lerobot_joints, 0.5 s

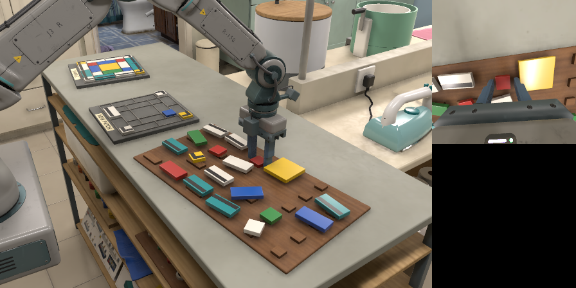R joints -2 50 -9 83 9 47 -19, 654 -36 25, 0 0 -100, 17 -99 0, 43. Torso joints 534. Base. Camera 158 -732 561, 41 76 -51, 88 -48 0
{"j1.pos": -2.3, "j2.pos": 50.1, "j3.pos": -8.9, "j4.pos": 83.5, "j5.pos": 9.1, "j6.pos": 47.3, "j7.pos": -19.3, "grip.pos": 39, "t1.pos": 533.9, "forward.pos": 0.0, "left.pos": 0.0, "turn_left.pos": 0.0}

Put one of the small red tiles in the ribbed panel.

{"j1.pos": -2.3, "j2.pos": 49.7, "j3.pos": -8.9, "j4.pos": 83.5, "j5.pos": 9.1, "j6.pos": 47.6, "j7.pos": -19.3, "grip.pos": 0, "t1.pos": 533.9, "forward.pos": -0.2, "left.pos": 0.0, "turn_left.pos": 0.0}
